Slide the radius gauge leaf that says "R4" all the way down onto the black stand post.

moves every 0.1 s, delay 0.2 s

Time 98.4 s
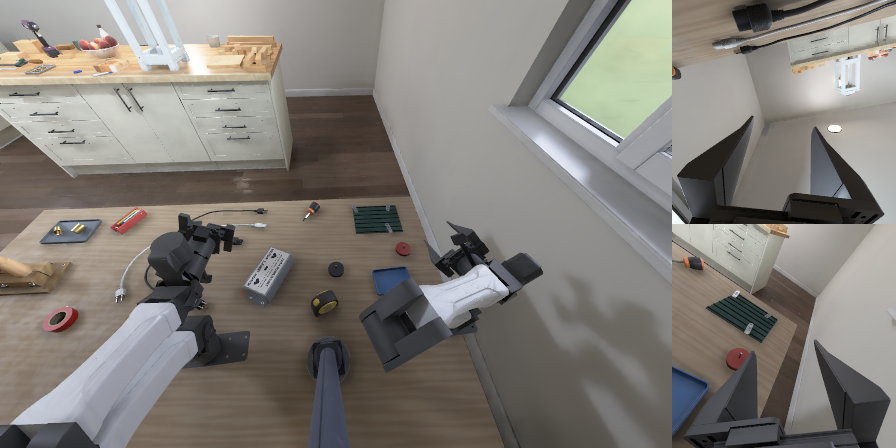C551 R571632351473539588574450545075 L417628355498513599407463503075

hold
R500500501501498498500
R499499501501496495500
R498497502502493493500
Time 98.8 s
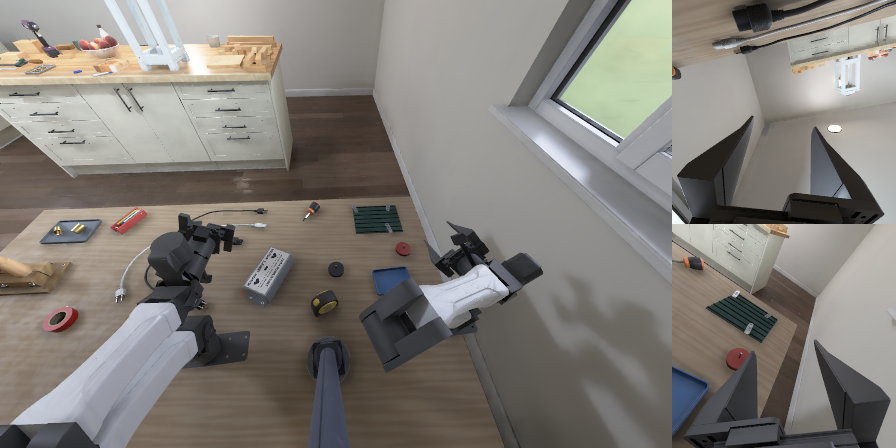C551 R571632351473539588574450545075 L417628355498513599407463503075

R498495503503492491500
R498496504503491489500
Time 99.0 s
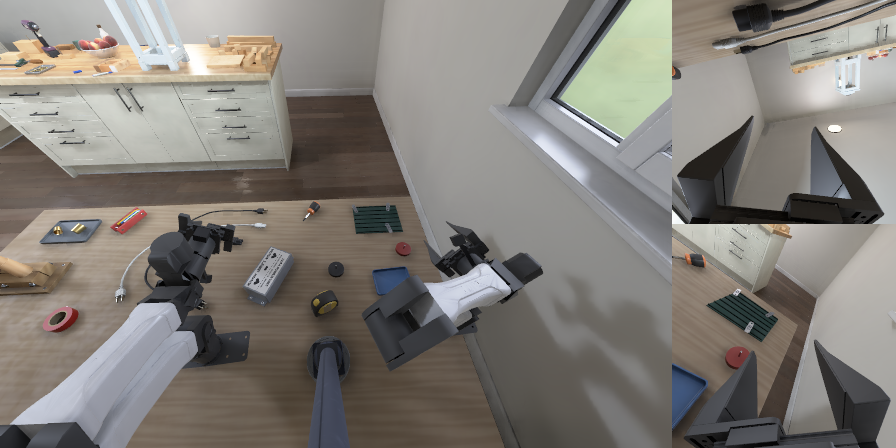C551 R571632351471539587571448547075 L417628355498513599407463503075

R497498506503490486497
R497500509503489484500
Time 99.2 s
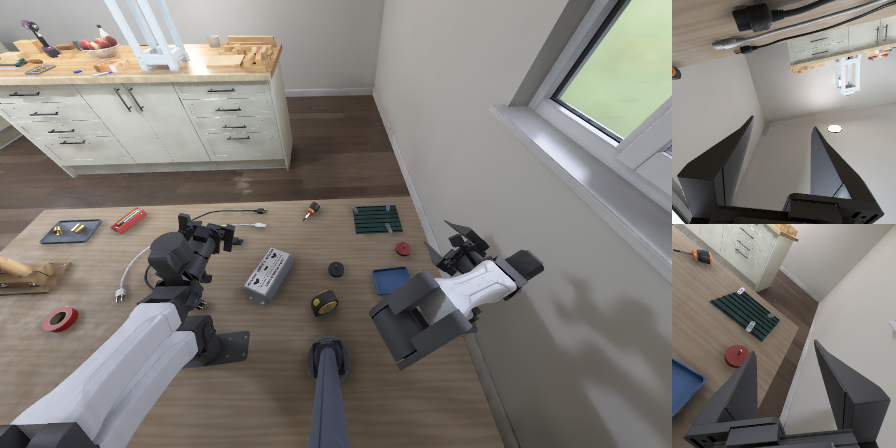C551 R570632351468540586566444550075 L417628355498513599407463503075

R496501512503489482497
R494502514503489482500
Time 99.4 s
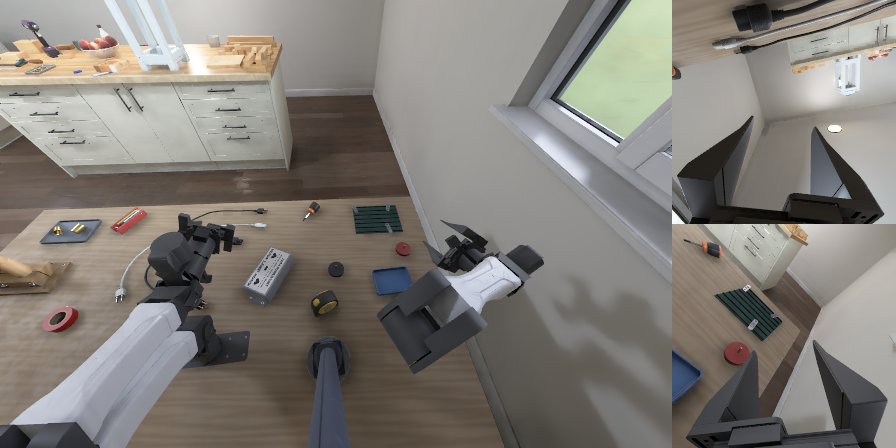C551 R569632352465541584557438554072 L417628355498513599407463503075

R491502516504488482497
R489502518504488483500
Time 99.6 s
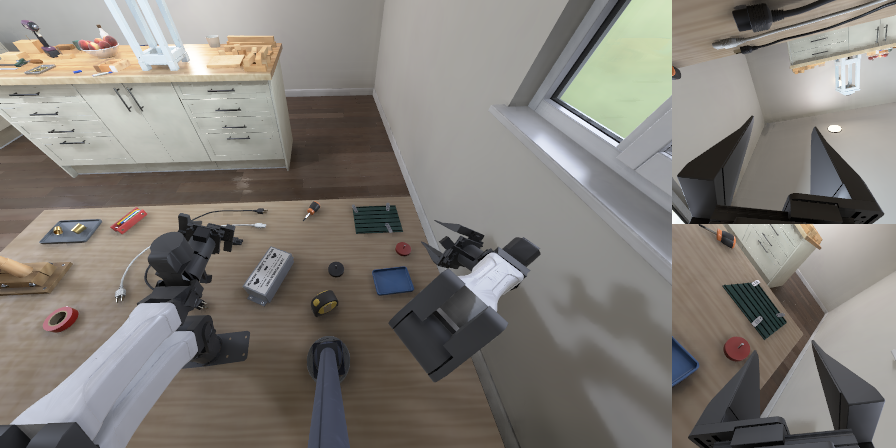C551 R567633353462544582545432557069 L417628355498513599407463503075

R488501519505488484497
R487500521505488484500
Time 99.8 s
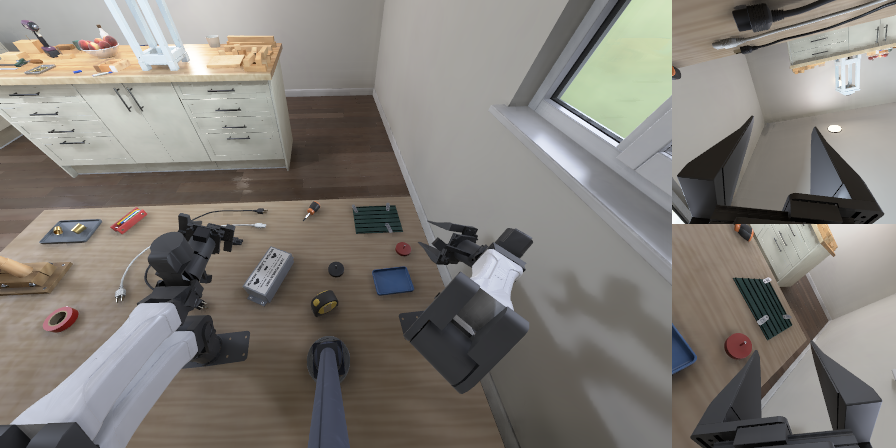C551 R565634356460547579532427560066 L417628355498513599407463503075

R486500521505489484497
R486500521505489483500
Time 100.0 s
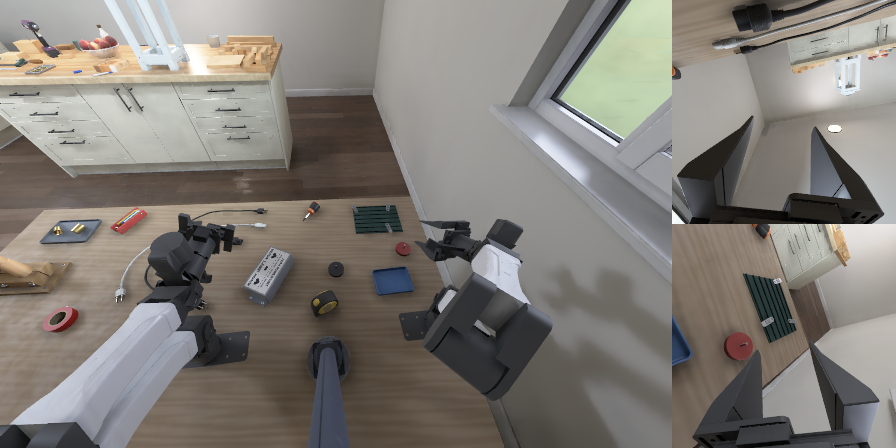C551 R562635359457549576520423561063 L417628355498513599407463503075

R487501521506488483497
R487500522506488484500
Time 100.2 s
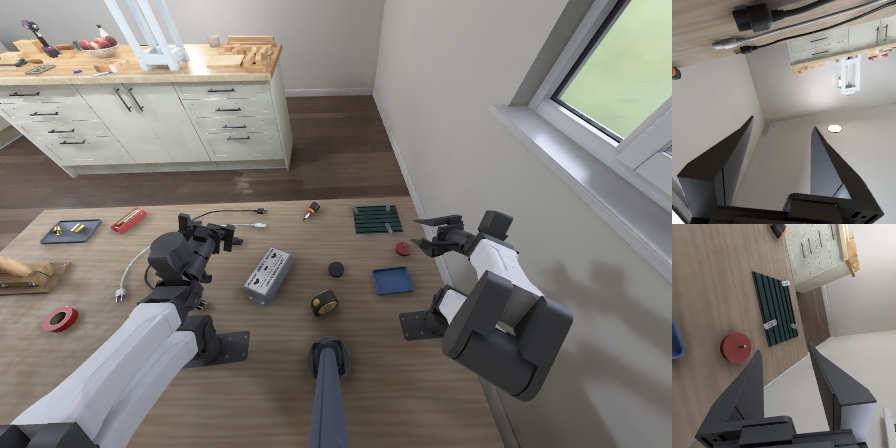C551 R558635362456552573507421561060 L417628355498513599407463503075

R485499522505488484497
R485498522506489484500
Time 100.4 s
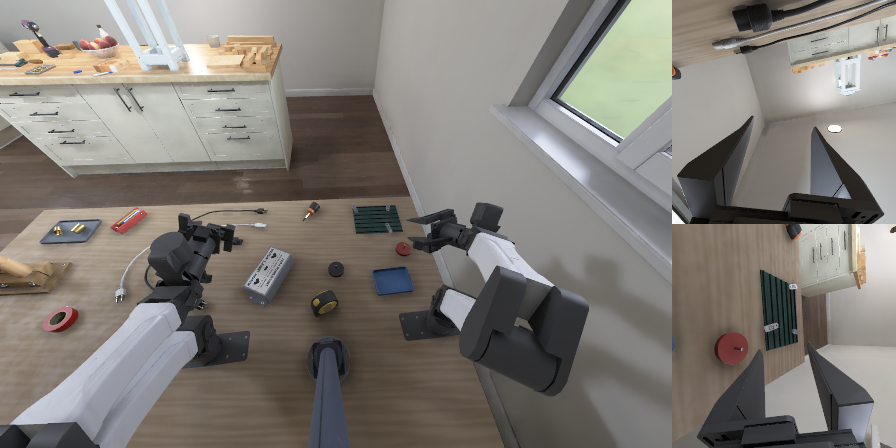C551 R556636365454555570493420559057 L417628355498513599407463503075

R485498523506488484497
R486502522505488485500
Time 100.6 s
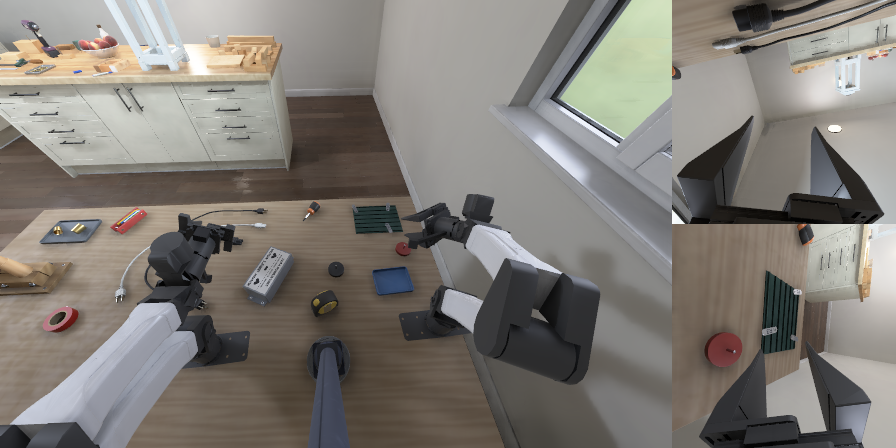C551 R552637368454559567480420557054 L417628355498513599407463503075

R486502522504488485500
R485504520504489485500
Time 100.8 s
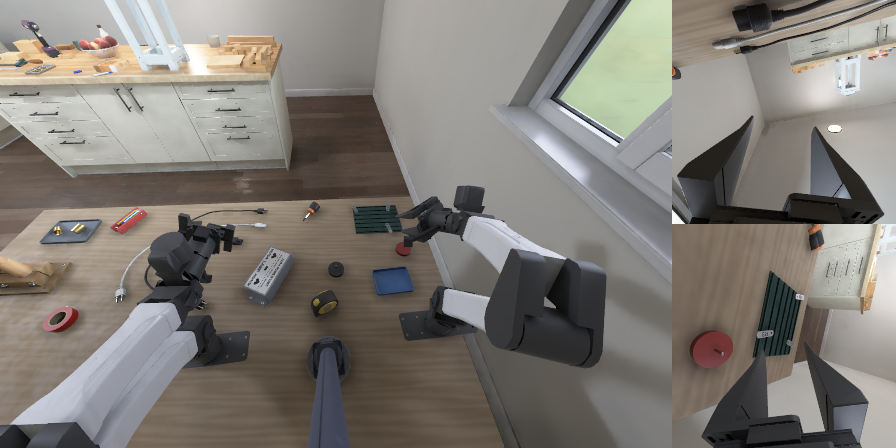C551 R549637371454562564467421552051 L417628355498513599407463503075

R484504519504488485495
R484505518503488486500
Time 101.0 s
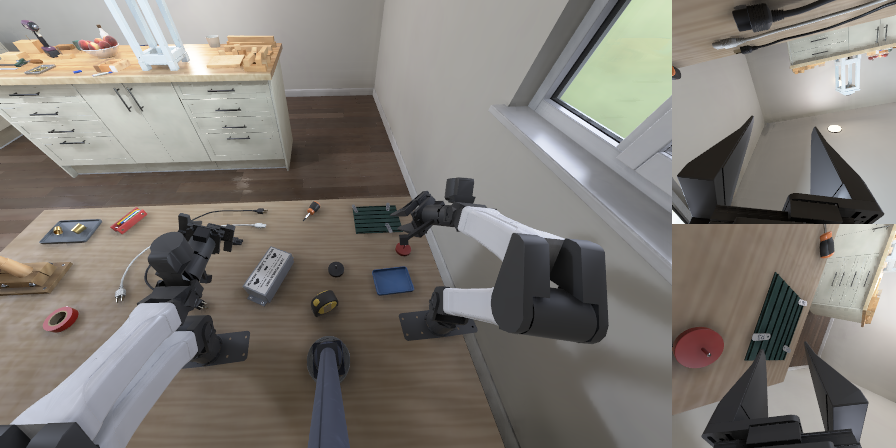C551 R547639374455565561455424547051 L417628355498513599407463503075

R483503520503488486497
R483504520503488486500
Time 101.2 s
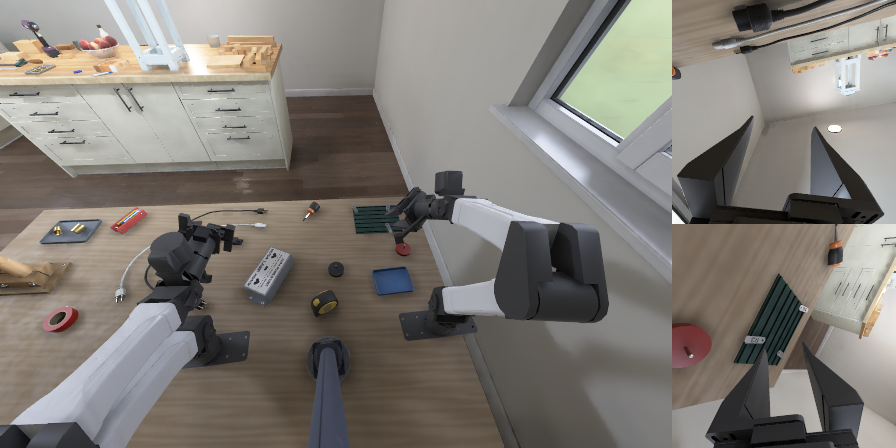C551 R544640377456568558443429541046 L417628355498513599407463503075

R483505519503487485497
R484506517503487485500
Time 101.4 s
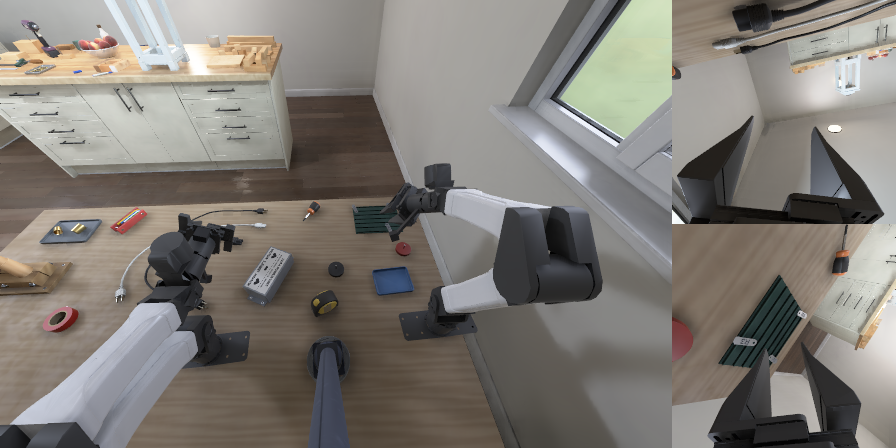C551 R541641381458571556434434535043 L417628355498513599407463503075

R484505518503488486497
R484506518503489486500
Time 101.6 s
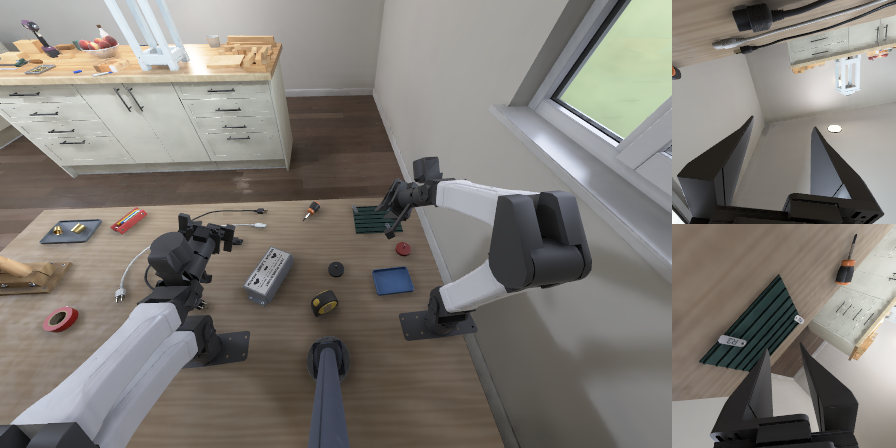C551 R538642384460575553424440526040 L417628355498513599407463503075

R484506518503488486497
R485507517503488486500
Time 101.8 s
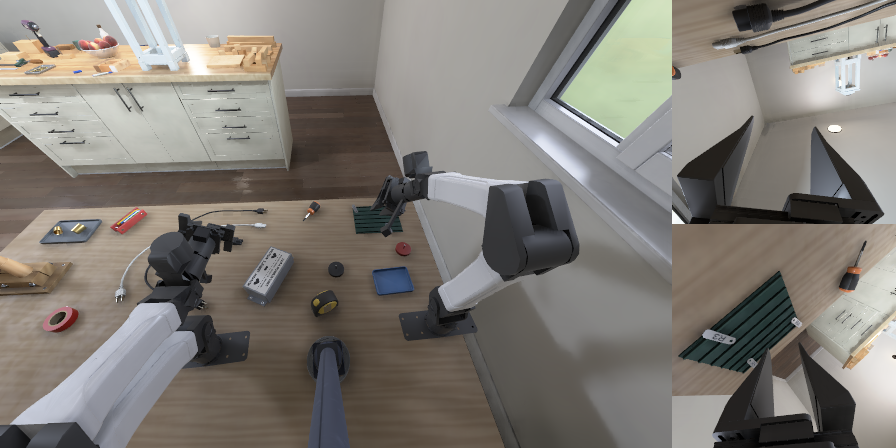C551 R535643387463577551417447518037 L417628355498513599407463503075

R485508517503488486497
R485509516503488485500
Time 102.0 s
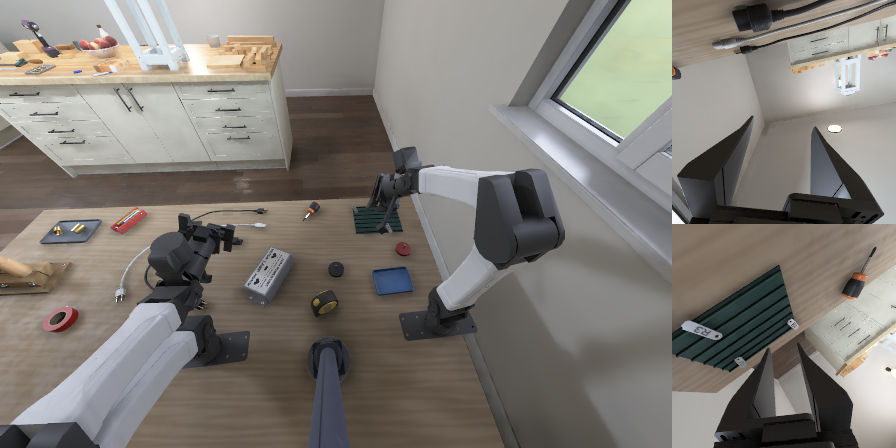C551 R532644390466580550410458507034 L417628355498513599407463503075

R485508516503488485500
R487507514503488486500
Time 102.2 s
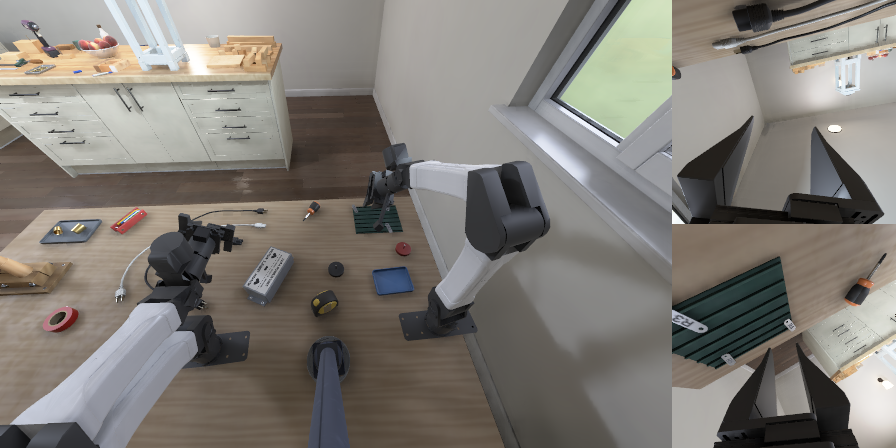C551 R529646393470582548406467498031 L417628355498513599407463503075

R489506513503488486500
R491506511503488486500
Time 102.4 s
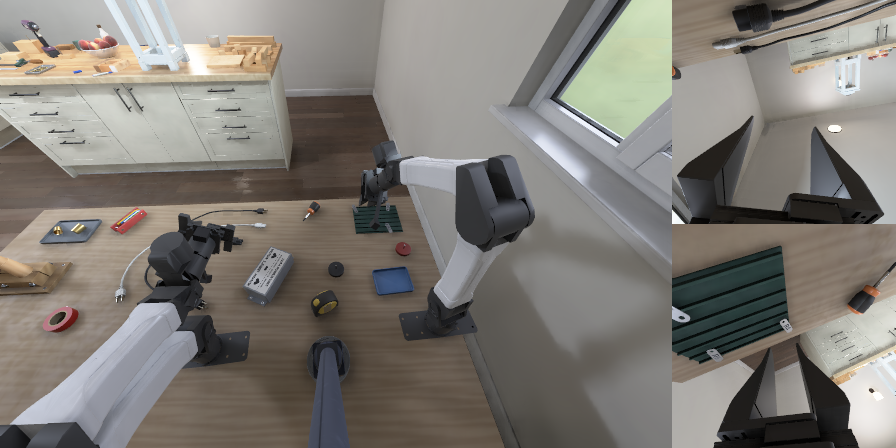C551 R527647395473584547404474491031 L417628355498513599407463503075

R492505510503488486497
R494504508502490487500
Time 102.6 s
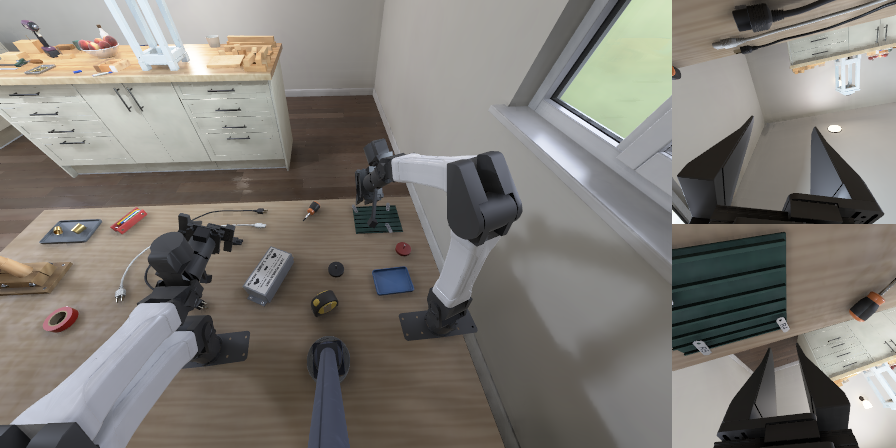C551 R525649398478586547403486480031 L417628355498513599407463503075

R495503507502492489500
R496503505502494493500
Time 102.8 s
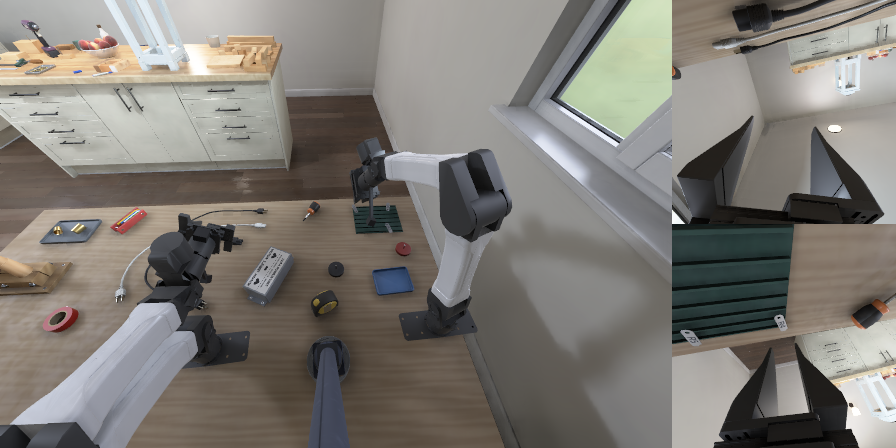C551 R525649398481587546404493474028 L417628355498513599407463503075

hold
hold
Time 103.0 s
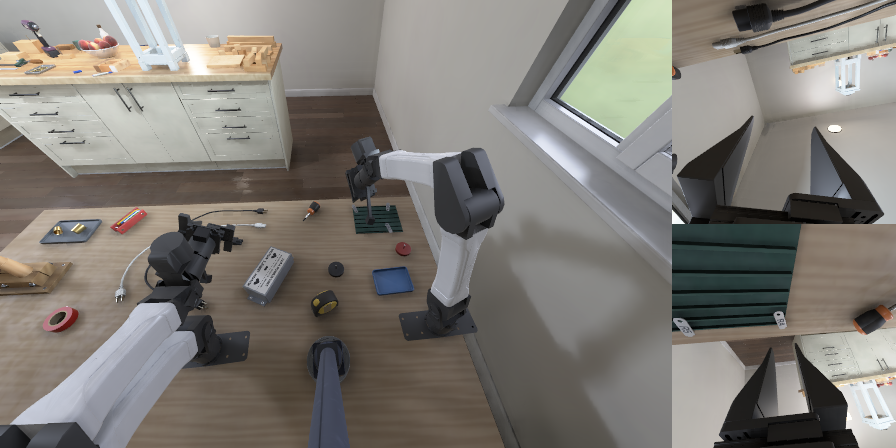C551 R524650399485588546405500469028 L417628355498513599407463503075

hold
R497503508501500499500
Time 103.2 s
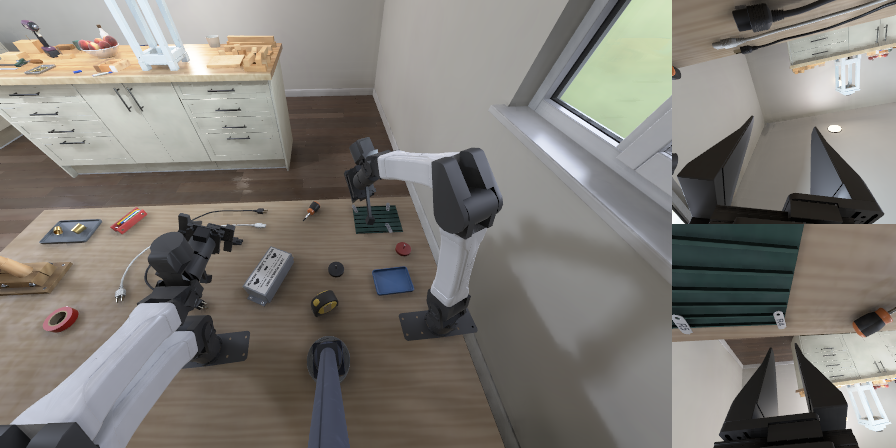C551 R524650398485588545405501468028 L417628355498513599407463503075

R497508509500501499497
R496514509497502498500
R496519508496502497500
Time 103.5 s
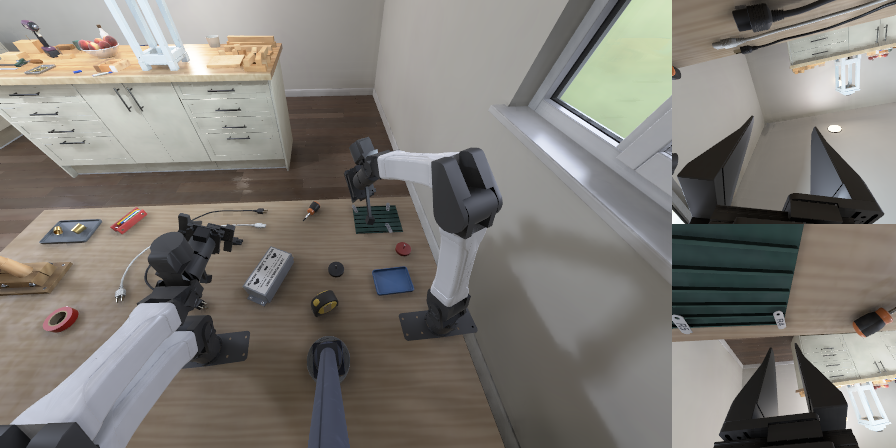C551 R524650399486588545405501468028 L417628355498513599407463503075

R496519508497502498500
R498517505
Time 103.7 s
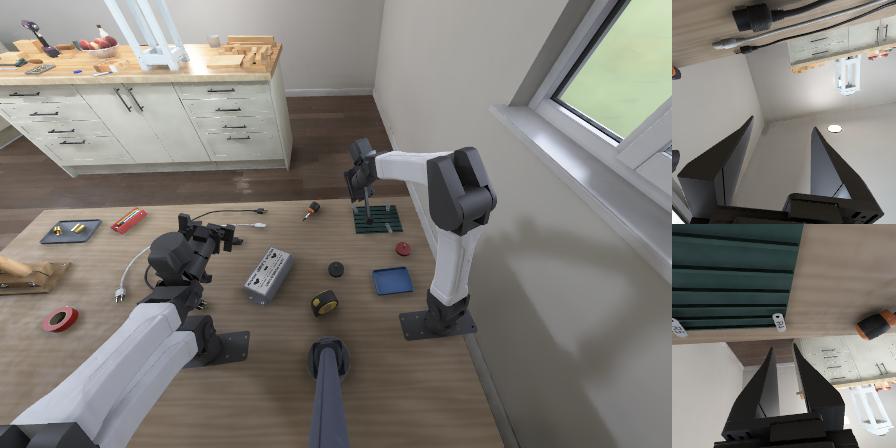C551 R523653400487589543405501469025 L417628355498513599407463503075

R499515503499501499500
R499515500499501499500
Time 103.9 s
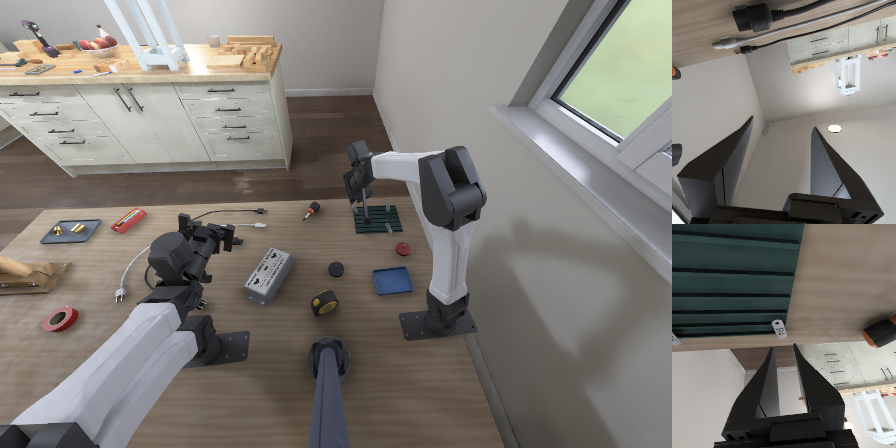C551 R523656401488590541405501470025 L417628355498513599407463503075

R500512499
R501509499
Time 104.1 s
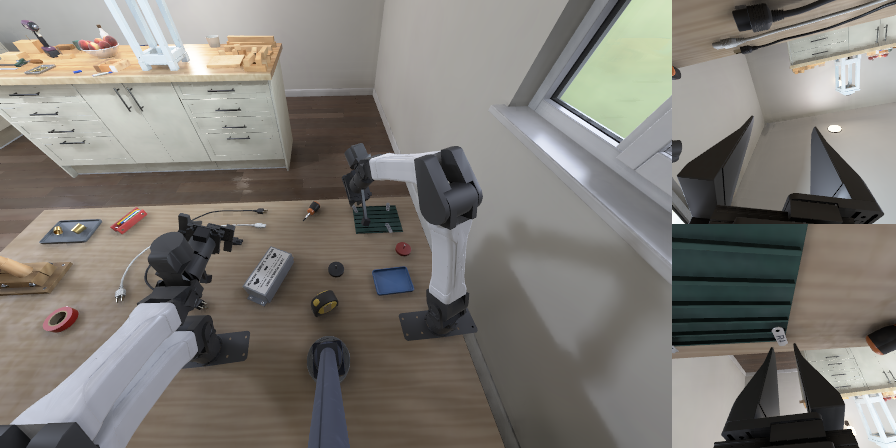C551 R523659401489591540405501470025 L417628355498513599407463503075

hold
hold
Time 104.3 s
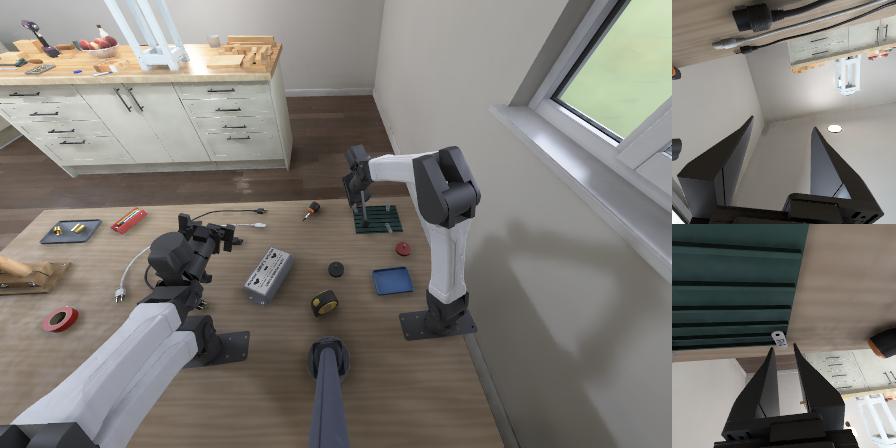C551 R523660401489591540404501470025 L417628355498513599407463503075

R503510494497500498496
R505511491495501497500
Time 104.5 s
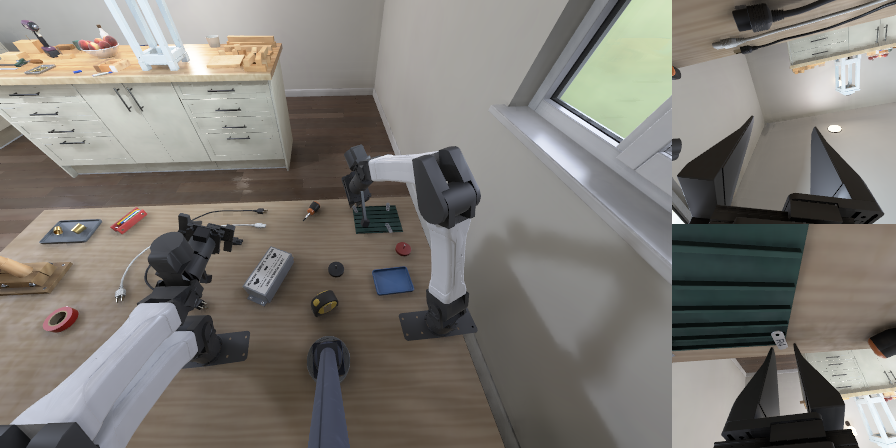C551 R523660401489591540404501470025 L417628355498513599407463503075

R505510489495500496500
R505509491
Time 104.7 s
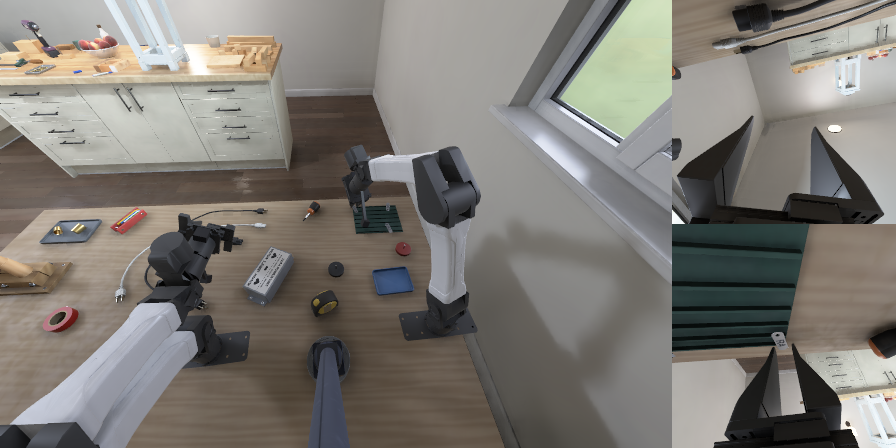C551 R523660401489591539404501471021 L417628355498513599407463503075

R504508494
hold
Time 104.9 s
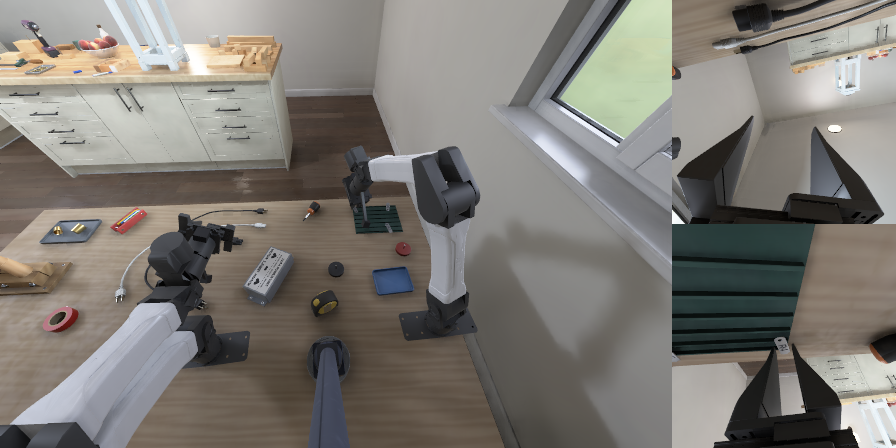C551 R524661400490592538404502471021 L417628355498513599407463503075

hold
R503507495498502498500
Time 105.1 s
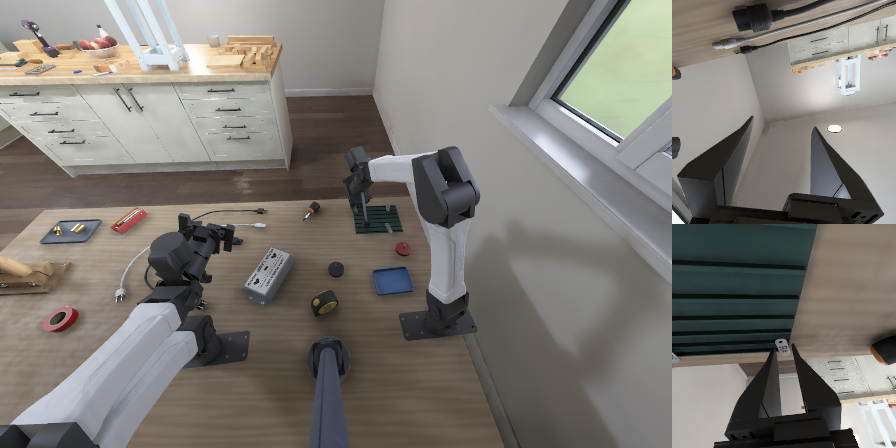C551 R524661400490592538404502471021 L417628355498513599407463503075

R503507495498504498497
R503507496
hold
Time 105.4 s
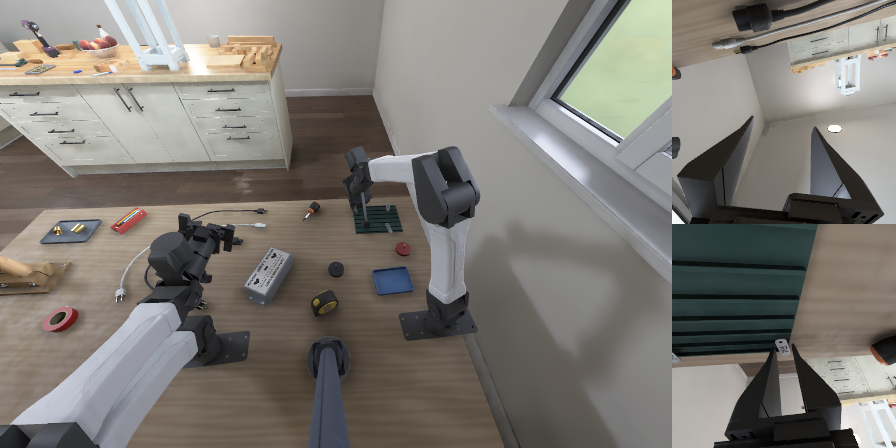C551 R524661400491592538404502471021 L417628355498513599407463503075

hold
R502507495497501499494
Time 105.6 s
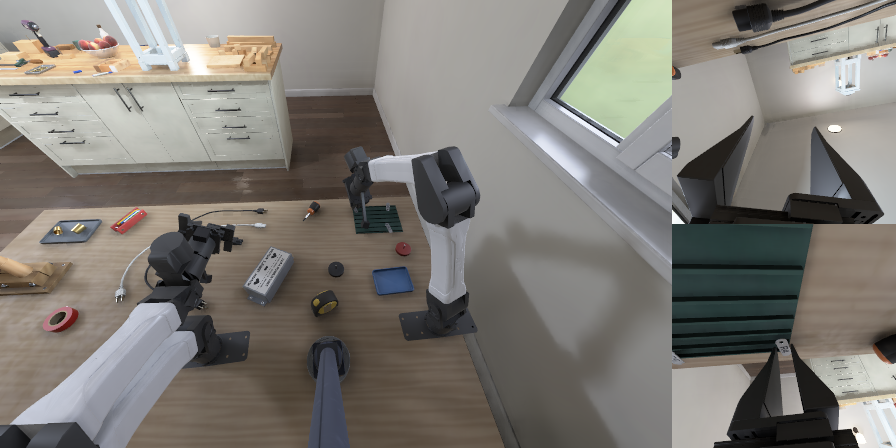C551 R524661400492592538404502474018 L417628355498513599407463503075

hold
R501507495498500498494
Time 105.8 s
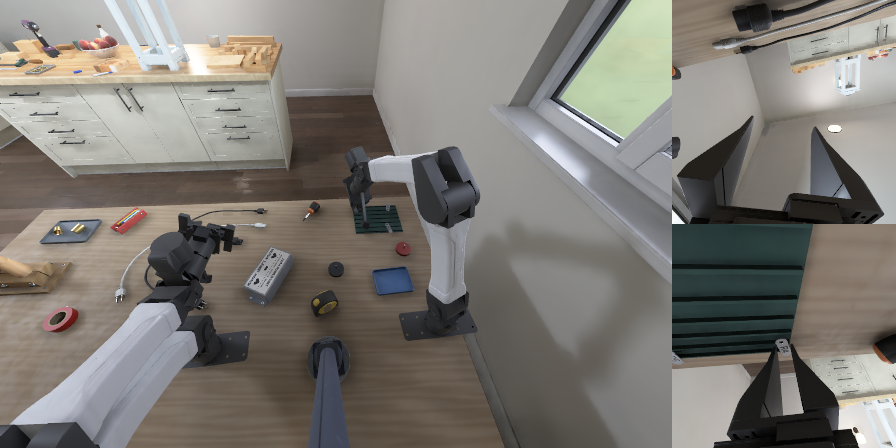C551 R524661400492592538404502474018 L417628355498513599407463503075

R502507495498500498494
R503507495497500498494
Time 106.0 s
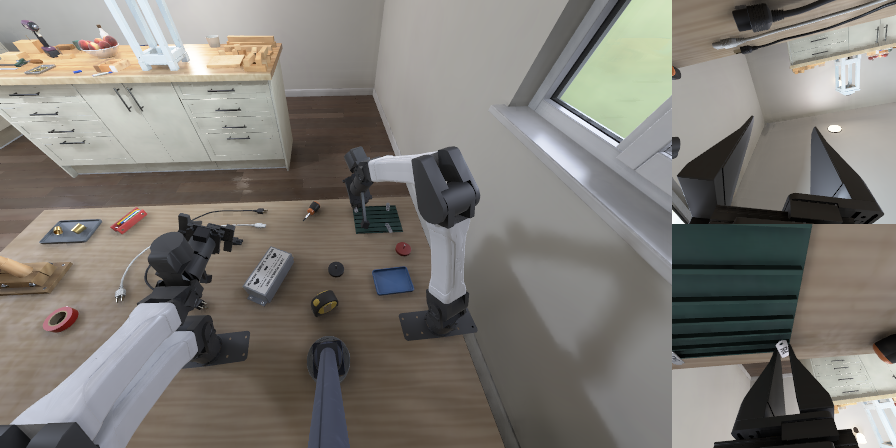C551 R524661400492592538403502474012 L417628355498513599407463503075

R502507495497500498494
R502507495497500498494
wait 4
R500492498500500500500
R497479497502500501500
R494470484500497502500
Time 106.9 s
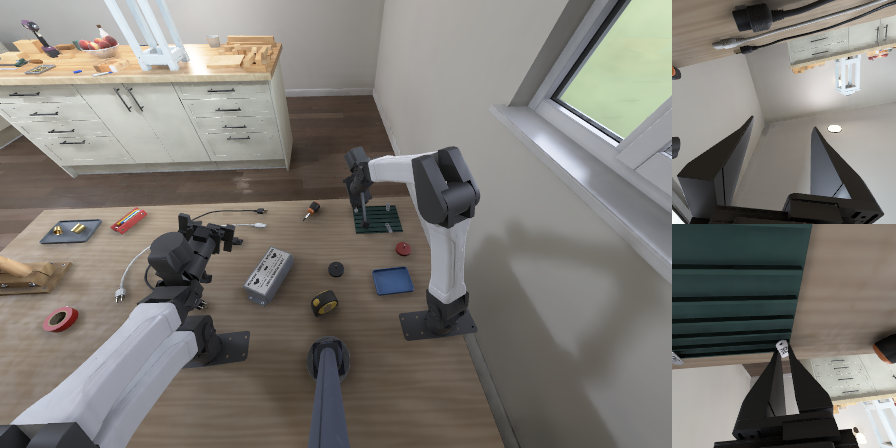C551 R524661400492592538404502474011 L417628355498513599407463503075

R490466469499493503500
R485469456498487505500
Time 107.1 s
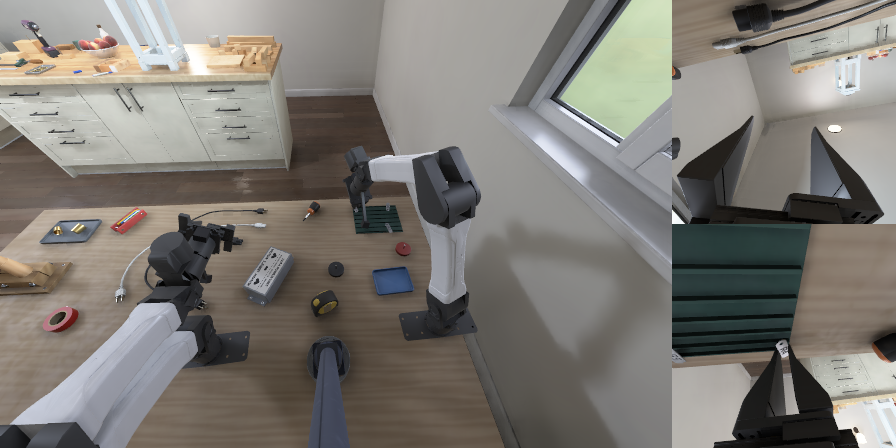C551 R524660399491592538404502474011 L417628355498513599407463503075

R483476446497483506500
R483484442495482507500
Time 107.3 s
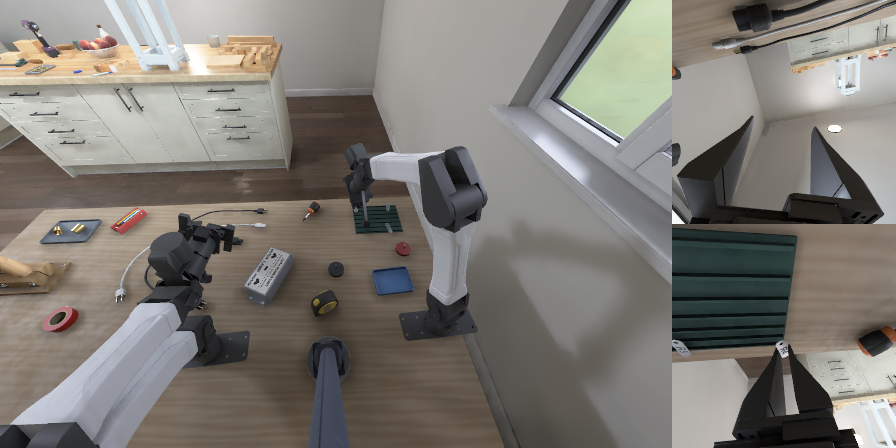C551 R522654394489592536405500470011 L417628355498513599407463503075

R484489441495482506500
R484492442495482505500
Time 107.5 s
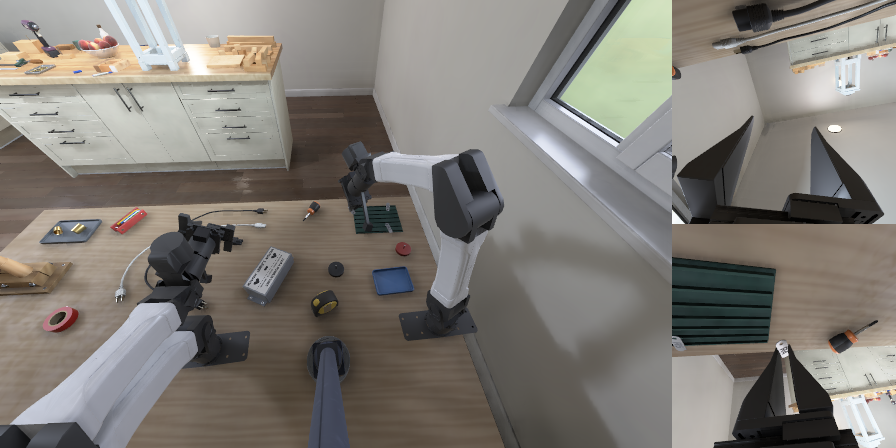C551 R519649385480592534409496460011 L417628355498513599407463503075

R484493441495483505500
R485495441495483506500
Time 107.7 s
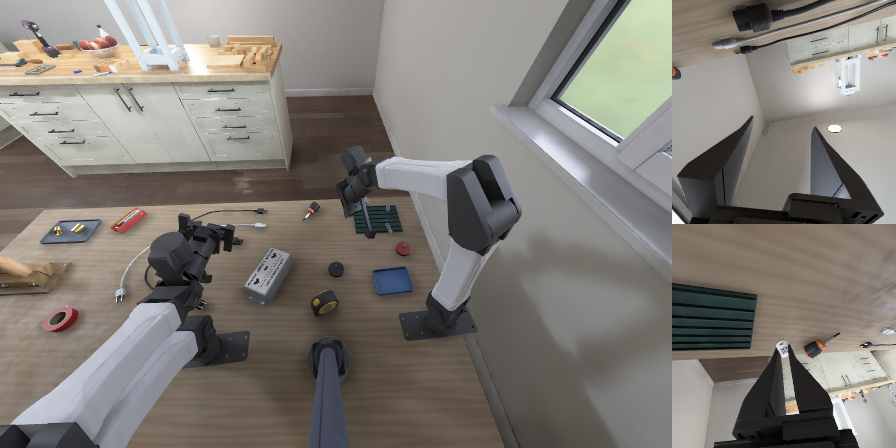C551 R514647372470591528416489447011 L417628355498513599407463503075

R486498442495483506500
R486501447497484506500
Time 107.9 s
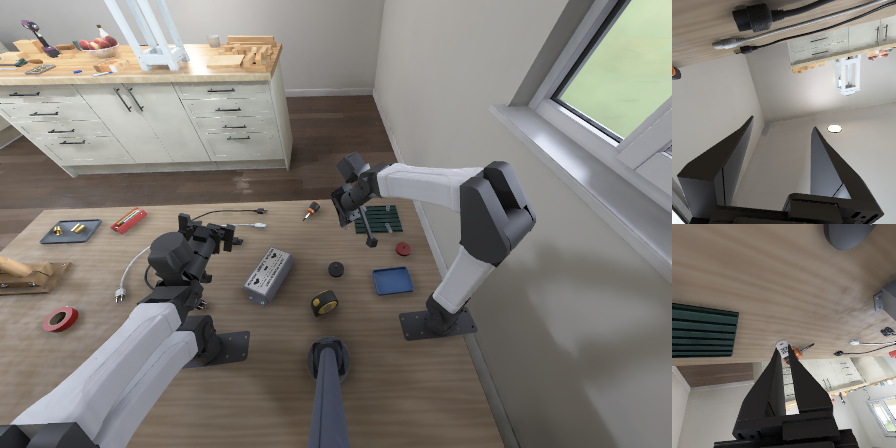C551 R511646364465591524421486440011 L417628355498513599407463503075

R484503455498486506500
R487507465498491505500
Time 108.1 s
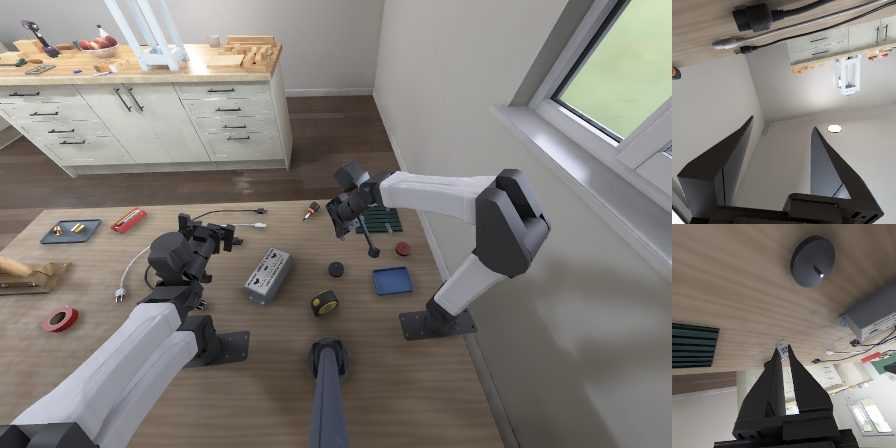C551 R508646351458590515431479430011 L417628355498513599407463503075

R491510474
R496514484498499501500
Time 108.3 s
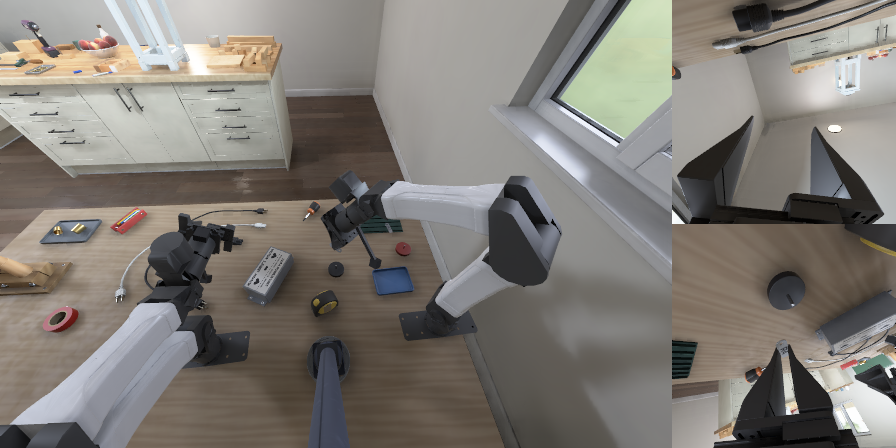C551 R506646344455589511437477426011 L417628355498513599407463503075

R498514493499500499500
R499511498
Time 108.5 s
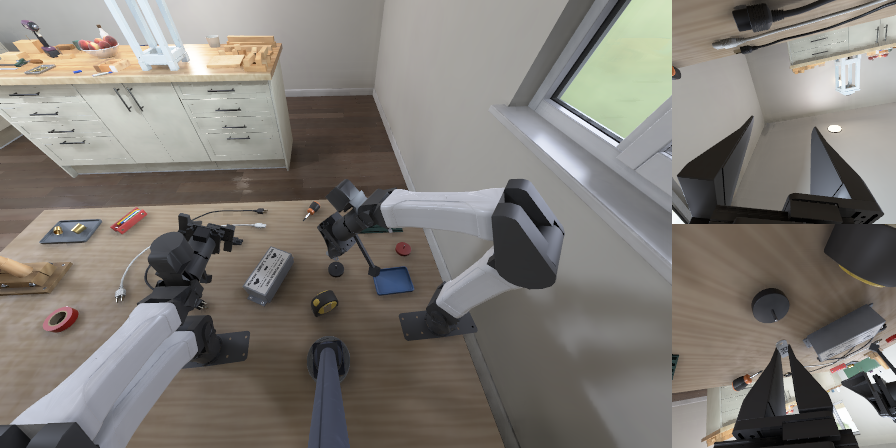C551 R504649339453588508440475424011 L417628355498513599407463503075

hold
hold
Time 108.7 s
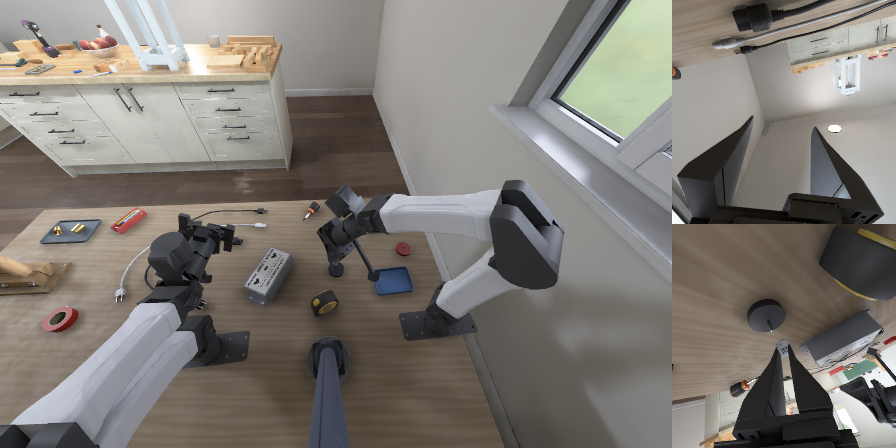C551 R504651338454588507440475424011 L417628355498513599407463503075

R500506498499501499500
hold
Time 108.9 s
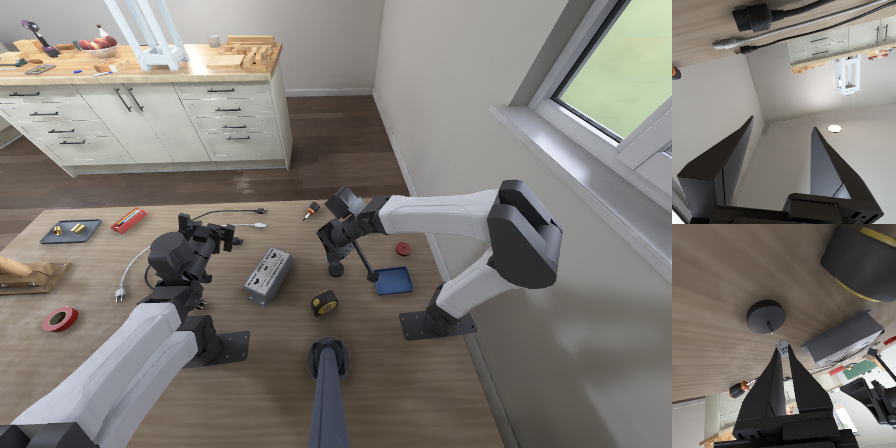C551 R503651338453588507440475424011 L417628355498513599407463503075

hold
R504508502499502499500
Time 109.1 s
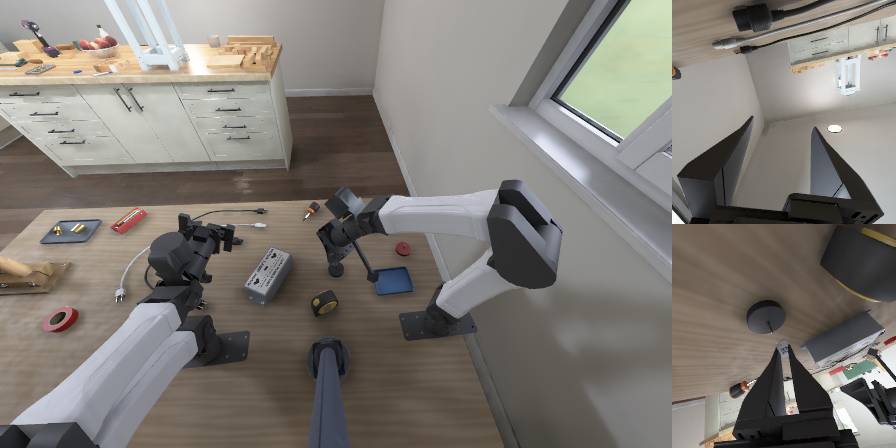C551 R503651338453588507440475424011 L417628355498513599407463503075

R507512504499503499500
R507513504499503499500
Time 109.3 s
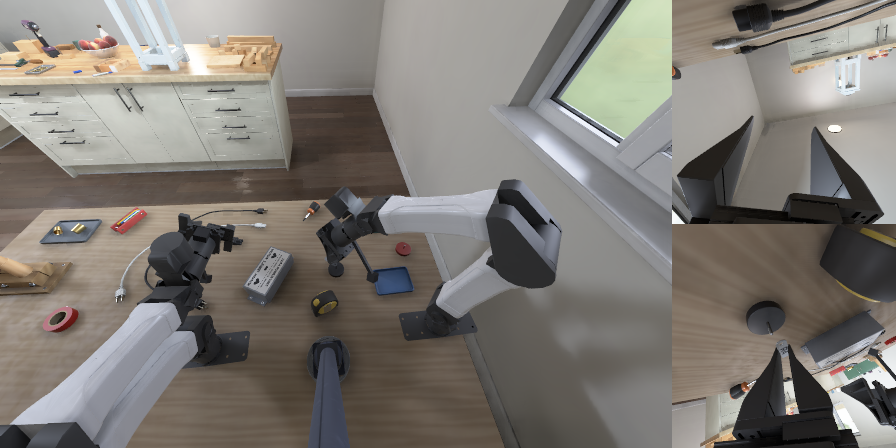C551 R503652338454588507440474424011 L417628355498513599407463503075

R505510504
R502507503500502500500
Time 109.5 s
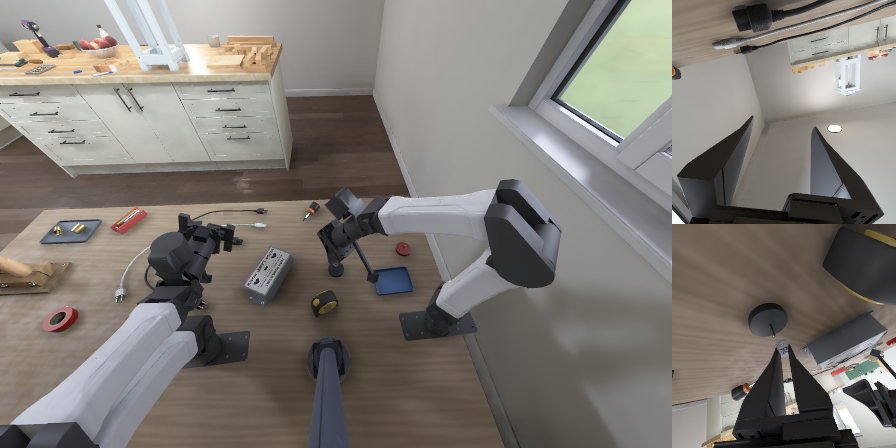C551 R504653338454589508439474425011 L417628355498513599407463503075

hold
hold
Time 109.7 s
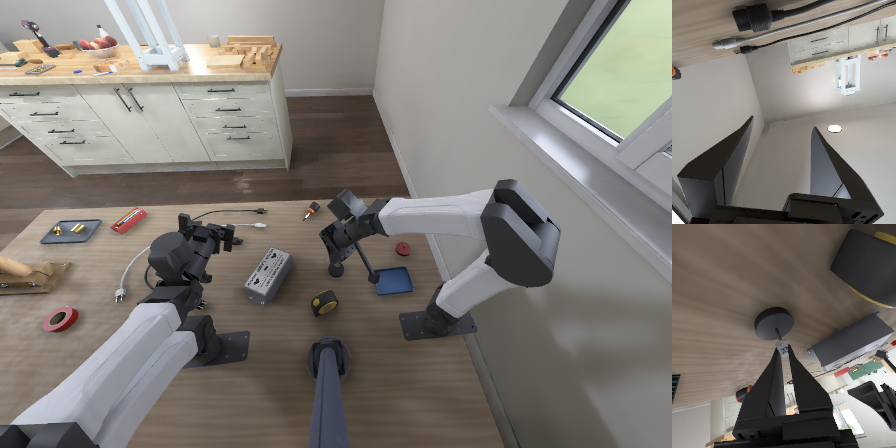C551 R505654339455589508437474426011 L417628355498513599407463503075

hold
hold
